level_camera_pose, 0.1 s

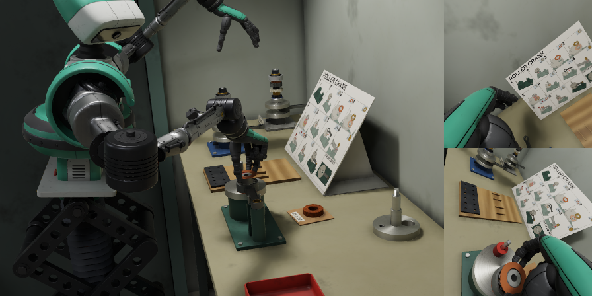R 19 523 1344, 0 100 2, 52 -2 86, 48, tips 14 10 125, 23 72 125, 6 73 125, -10 42 58, -22 41 52. L 27 276 1799, 1 100 -1, -99 0 -15, 96, tips 15 12 123, 21 -106 124, 4 -106 125, -13 -107 122, -28 -104 102. Base. Camera 660, -3 32 95, 100 8 0
R505631586500600502552498586048t500500500i500500500m500500500r500500500l500500500 L507569700501600499401500485096t500500500i500500500m500500500r500500500l500500500 B500500500

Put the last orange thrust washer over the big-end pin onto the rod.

R505631586500600502552498586033t500509500i500496499m500496499r501499500l501499500
